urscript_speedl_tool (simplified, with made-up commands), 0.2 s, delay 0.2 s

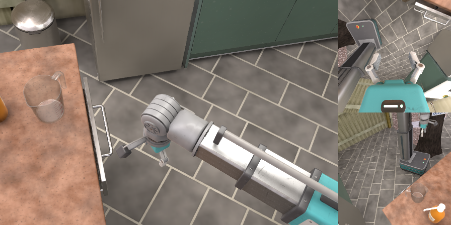R 48 913 388, -1 100 -2, -55 1 83, 60. Camera 1504, 8 87 48, 100 -9 0

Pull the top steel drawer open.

speedl(in_tool([-0.006, 0.069, -0.010, 0.16, 0.24, 0.61]), a=5)
rq_move(132)
